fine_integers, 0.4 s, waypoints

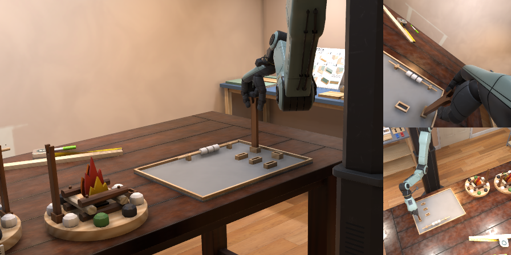R 585 -415 1099, 1 0 -100, 99 -16 1, 27, tips 20 24 148, 20 88 150, 8 52 90, -14 48 80. Base. Camera -618 1059 1504, 70 -67 -25, -70 -71 -5
58514,-41516,109880,23845,20299,166,2692,1977,2424,14850,1974,8810,14983,794,5241,8961,-1369,4820,7960,0,0,0

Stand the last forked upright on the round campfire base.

58512,-41530,109883,23843,20288,163,1985,1976,2924,14850,1974,8410,14983,775,5297,8947,-1368,4820,7971,0,1,1
